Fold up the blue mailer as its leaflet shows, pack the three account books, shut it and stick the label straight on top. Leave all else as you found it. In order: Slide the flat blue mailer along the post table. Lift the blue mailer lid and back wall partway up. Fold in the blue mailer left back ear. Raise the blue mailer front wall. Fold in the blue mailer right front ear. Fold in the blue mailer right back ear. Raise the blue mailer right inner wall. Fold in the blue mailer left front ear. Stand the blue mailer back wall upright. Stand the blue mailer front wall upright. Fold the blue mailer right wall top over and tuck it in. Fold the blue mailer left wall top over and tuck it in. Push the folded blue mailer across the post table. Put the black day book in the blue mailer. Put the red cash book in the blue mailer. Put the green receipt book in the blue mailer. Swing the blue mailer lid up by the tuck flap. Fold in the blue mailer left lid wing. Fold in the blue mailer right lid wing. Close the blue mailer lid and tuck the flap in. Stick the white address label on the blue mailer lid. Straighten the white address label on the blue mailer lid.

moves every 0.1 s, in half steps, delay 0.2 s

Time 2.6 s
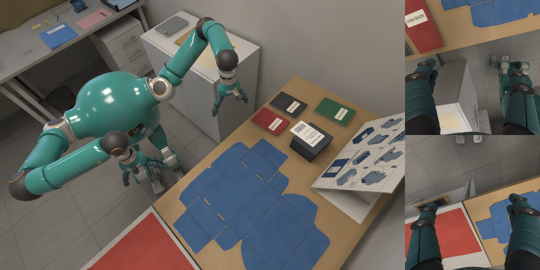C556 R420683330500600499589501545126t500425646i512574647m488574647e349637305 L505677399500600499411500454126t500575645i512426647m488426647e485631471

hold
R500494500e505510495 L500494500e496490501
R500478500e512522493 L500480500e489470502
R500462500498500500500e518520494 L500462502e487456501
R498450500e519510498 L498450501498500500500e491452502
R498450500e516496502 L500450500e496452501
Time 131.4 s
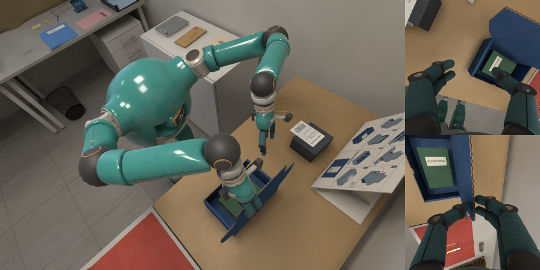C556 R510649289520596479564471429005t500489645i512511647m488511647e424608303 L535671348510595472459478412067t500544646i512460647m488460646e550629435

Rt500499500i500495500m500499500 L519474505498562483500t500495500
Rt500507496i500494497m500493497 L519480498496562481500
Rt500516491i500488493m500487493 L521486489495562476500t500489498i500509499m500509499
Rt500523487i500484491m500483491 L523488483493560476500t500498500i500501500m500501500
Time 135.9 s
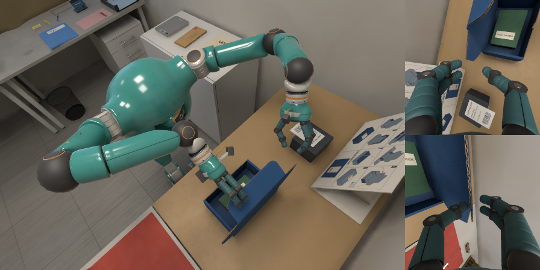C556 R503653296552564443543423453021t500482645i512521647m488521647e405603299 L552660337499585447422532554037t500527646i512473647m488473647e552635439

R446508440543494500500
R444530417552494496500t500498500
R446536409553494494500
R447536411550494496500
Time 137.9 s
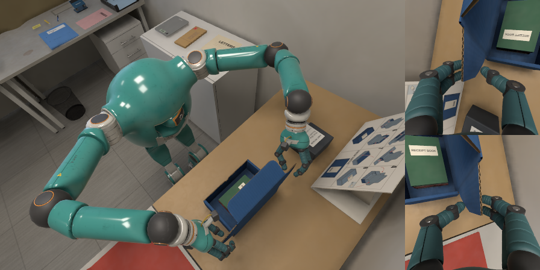C556 R493678272554584499550467420027t500478645i512522646m488522646e386626285 L552679325497584446425533557029t500524646i512478646m488478646e553643431

Rt500504500i500495500m500495500 Lt500494499i500505500m500504500
Rt500505500i500495500 Lt500494499m500504500
Rt500504500i500495500m500495500 Lt500495500i500505500m500504500
Rt500504500i500495500m500495500 Lt500496500i500505500m500504500
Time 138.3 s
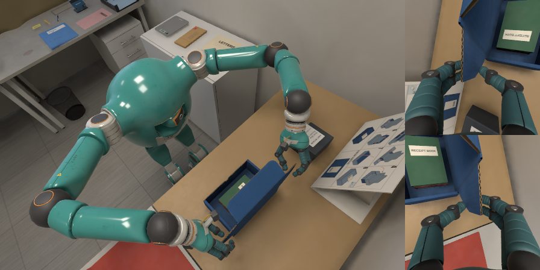C556 R493678272554584499550466420022t500480645i512519647m488519646e386626285 L552679325497584446425534557022t500520645i512481646m488480646e552643431

Rt500504500i500495500m500495500 Lt500496500i500505500m500504500
Rt500504500i500495500m500495500 Lt500496500i500505500m500504500
Rt500504500i500495500m500495500 Lt500496500i500505500m500504500
Rt500504500i500495500m500495500 Lt500496500i500505500m500504500
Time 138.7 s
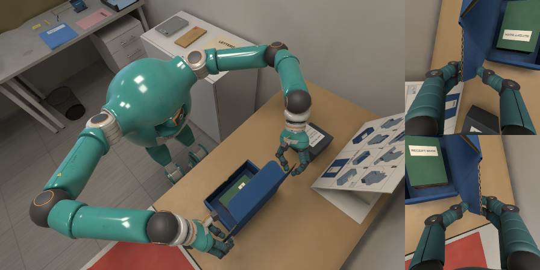C556 R493678272554584499550466420012t500485645i512514647m488514647e386626285 L552679325497584446425534557012t500515645i512486647m488485646e552643431

Rt500504500i500495500m500495500 Lt500496500i500505500m500504500
Rt500504500i500495500m500495500 Lt500496500i500505500m500504500
Rt500499500i500498500m500497500 Lt500501500i500501500m500504500
Rt500506497i500495497m500495497 Lt500501500m500505500
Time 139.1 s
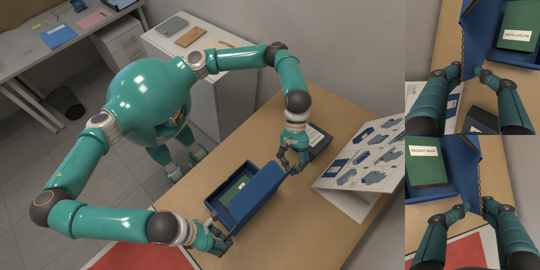C556 R493678272554584499550466420003t500489645i512508647m488509647e386626285 L552679325497584446425534557003t500510645i512491647m488489646e553643431

Rt500514493i500490495m500490495 Li500500499m500505500
Rt500519490i500487493m500487493 Lt500496498i500504498m500502499
Rm500488494 Lt500489495i500509496m500506496
Ri500487494m500487494 Lt500482491i500514494m500511494
Lt500482491i500515494m500513494
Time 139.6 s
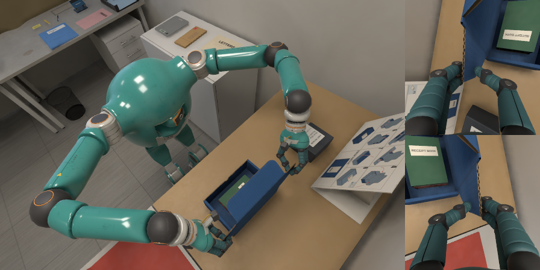C556 R493678272554584499550467420000t500491644i512506646m488507646e386626285 L552679325497584446425534557001t500511645i512492646m488493647e553643431

hold
Li500514493
hold
Li500514493
hold
R498500501500504500500 L500498502502496500500
R493498511506524508500e504478507 L490498508507476506500
R489498522513546513500e514466511 L480498514514454511500
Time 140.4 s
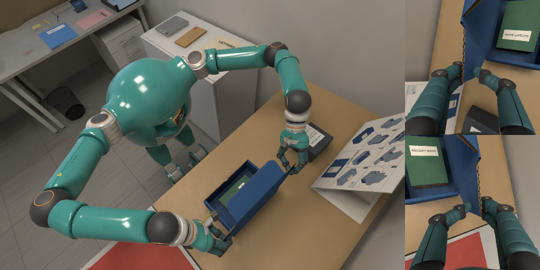C556 R493678272554584499550467420000t500491644i512506646m488506646e386626285 L552679325497584446425533557000t500509644i512494646m488493646e553643431

R489498528515556514500 L474496514515446516500
R493498531518556512500 L471498511512444517500
R496498532520556509500 L470498507510444517500m500514493
R500498535521558505500 L467498502510444519500e493482476
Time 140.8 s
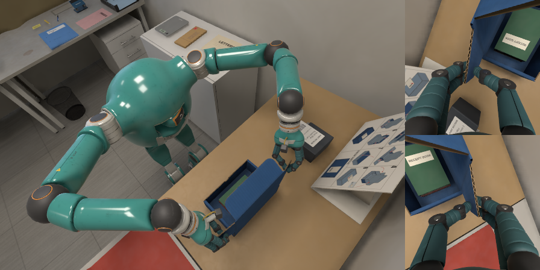C556 R490678276546588491528476407000t500491644i512505646m488507646e388621287 L549679328504589454410523536000t500509644i512495646m488492646e552640429

R504498536522558503500 L465496500505444522500e493484476
R506498534522558501500 L466496498501442521500e493490480
R509498533523556499500 L468498495499444520500e493492480
R511500531522556495500 L469500491495444519500
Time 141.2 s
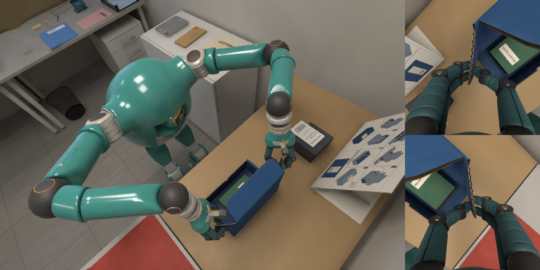C556 R489677282537592486486491401000t500491644i512505646m488507646e392617289 L543678329510592463400509495000t500508644i512494646m488493646e550637425

R514500528519556490500e516484510 L470500489493444519500
R516502527517556488500e516484510 L472500487490444518500
R514504528514550485500e508486508 L472504489484450515500
R508510529505542481500 L472510495480460507500
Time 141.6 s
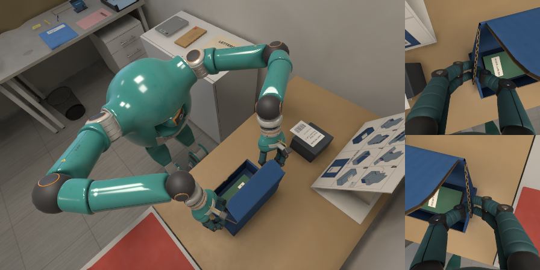C556 R491677287534593485446506416000t500491644i512505645m488506646e396614291 L537678328512593465412494454000t500509645i512494646m488494645e549636421

R493520529488524472500 L473520510471478493500
R480530530475506465500i500490495 L472530522462494479500
R475538529472494461500 L473538528459506476500
R477542525477488459500 L476542525460512480500i500512495m500511495
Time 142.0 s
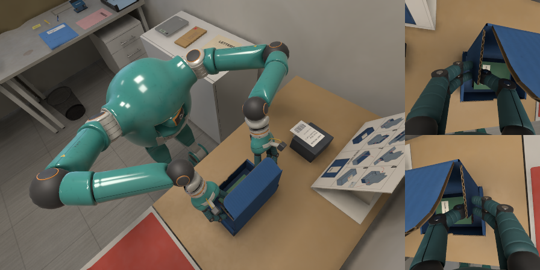C556 R492679293542587474425517436000t500491645i512505645m488506645e395611292 L532680327521587455429482432000t500509645i512495645m488494645e550637423

R478546522479486460500e458574467 L478546524459516484500
R482546516477484459500e461600464 L481548520457518483500
R487540513480486464500e466596469 L484542515465516483500
R494522509490492481500i500491498m500489495e483552486 L488526507481510491500
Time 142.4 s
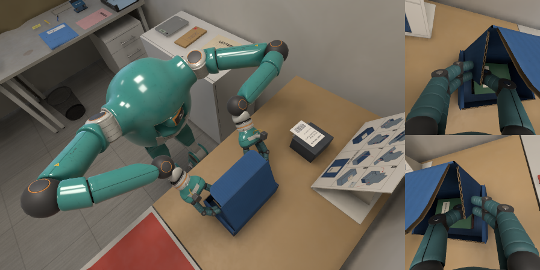C556 R487686298567564463436525427000t500490645i512505644m488506645e386620287 L527687333530564429422474443000t500509645i512495645m488494645e553645435

Re493520494
Le500510502
R502502499500498500500 Lt500481490i500511496
Rt500519490i500491497
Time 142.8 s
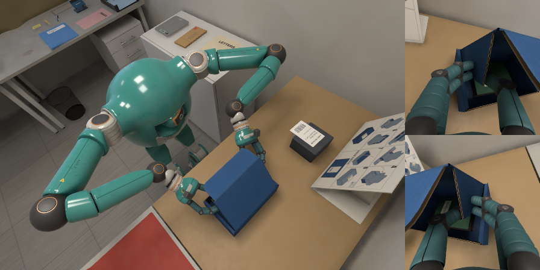C556 R485690300579549463445528421000t500490645i512505645m488506645e382632283 L526691335530549418416472453000t500510645i512495645m488494645e554653442

R502502500
hold
Rt500512494i500495498m500493497
Rt500502499i500499500m500499500
Rt500499500i500501500m500501500
Rt500498500i500503500m500503500
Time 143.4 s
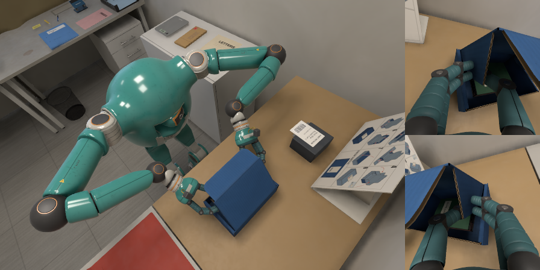C556 R485690300579549462445528421000t500490645i512505645m488506645e381633283 L525691335530549418416472453000t500510645i512495645m488494645e554653442

Rt500497500i500504501m500504500
Rt500494499i500508500m500508500
Rt500492500i500513501m500512501
Ri500514501m500513501
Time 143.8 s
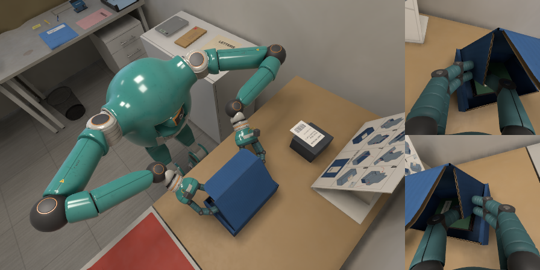C556 R486691300579549463445528421004t500487646i512507645m488509646e381633283 L525691335530549418416472453000t500510645i512495645m488494645e554653442

Ri500508501m500511500
Ri500502501m500507500
R493502504505492497500t500499500i500500501m500501500 Lt500481489i500510496
R477506517520474493500m500497500e420516508
